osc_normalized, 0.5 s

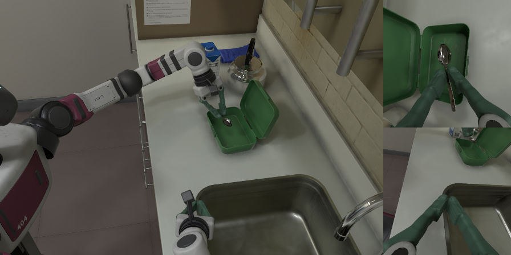R 513 106 73, -9 86 -50, 99 10 0, 0. L 522 469 88, 47 -17 -87, -67 -71 -23, 4. Camera 575 -418 875, -12 71 -70, 98 19 3

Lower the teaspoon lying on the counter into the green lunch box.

[0.001, -0.001, 0.000, 0.000, 0.000, 0.000, 1.00, 0.254, -0.053, -0.361, 0.013, -0.028, 0.062, 1.00]
